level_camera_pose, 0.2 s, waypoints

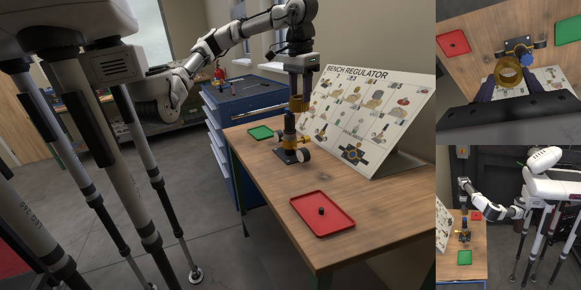R 222 194 621, 0 100 0, -22 0 98, 58. Base. Camera 1282, -8 46 89, 99 17 0
R556548405500600500478500598058 B500500500

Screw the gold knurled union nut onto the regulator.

R552546414500600501478499598048
